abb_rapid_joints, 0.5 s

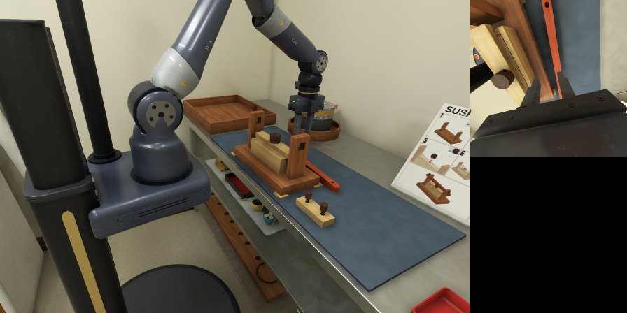R joints 5 41 82 0 57 92, 542 -40 149, 0 0 -100, 99 -12 0, 37. Torso joints 532. Base. Camera -109 -616 471, 49 74 -46, 84 -54 2
MoveAbsJ [4.8,41.2,81.6,0.1,57.4,92.0], vmax, fine, tool0;
g_MoveTo 36.7;
Set_torso [531.7];
Set_base [0.0,0.0,0.0];

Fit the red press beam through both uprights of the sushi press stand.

MoveAbsJ [17.5,48.1,78.5,0.0,53.4,83.0], vmax, fine, tool0;
Set_base [0.0,0.1,0.0];
